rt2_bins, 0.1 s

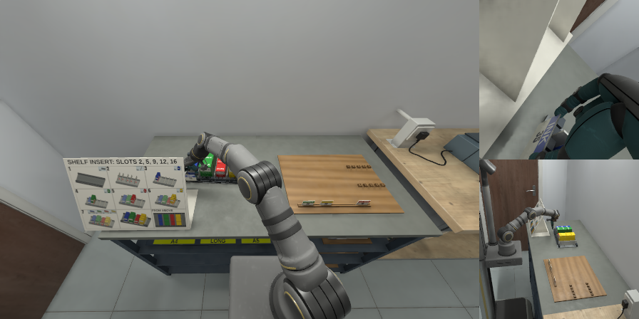R 502 388 83, -2 1 -100, 4 100 1, 30, tips 13 10 104, 13 68 105, 5 38 53. Base. Head 0 46. Camera 21 160 682, 70 0 -72, 0 -100 0

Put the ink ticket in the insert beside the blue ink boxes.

0 128 128 128 128 128 128 209 128 128 128 128 128 128 128 128 128 128 128 128 128 128
